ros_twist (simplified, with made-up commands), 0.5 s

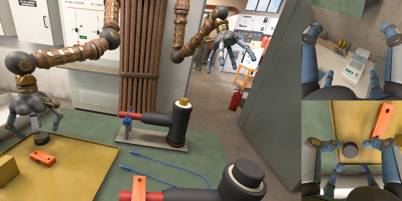R 664 -529 64, 0 0 -100, 39 -92 0, 89, tips 0 -54 179, 55 0 178, 0 55 179, -54 0 179. L 561 368 365, 50 13 -85, -68 -54 -49, 195, tips 0 110 179, 110 0 179, 0 -110 179, -110 0 179. Camera 1261 -216 497, -88 23 -43, 20 97 10

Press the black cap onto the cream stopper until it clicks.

right_twist: {linear: {x: -0.007, y: 0.000, z: -0.016}, angular: {x: 0.00, y: 0.00, z: 0.00}}
right_gripper: {position: 0.082}
right_thumb: {thumb_x: 0.000, thumb_y: 0.010, thumb_z: 0.000}
right_index: {index_x: -0.009, index_y: 0.000, index_z: 0.002}
right_middle: {middle_x: 0.000, middle_y: -0.012, middle_z: 0.000}
right_ring: {ring_x: 0.010, ring_y: 0.000, ring_z: 0.001}
left_twist: {linear: {x: 0.000, y: 0.000, z: 0.000}, angular: {x: 0.00, y: 0.00, z: 0.00}}
left_gripper: {position: 0.195}
left_thumb: {thumb_x: 0.000, thumb_y: 0.000, thumb_z: 0.000}
left_index: {index_x: 0.000, index_y: 0.000, index_z: 0.000}
left_middle: {middle_x: 0.000, middle_y: 0.000, middle_z: 0.000}
left_ring: {ring_x: 0.000, ring_y: 0.000, ring_z: 0.000}
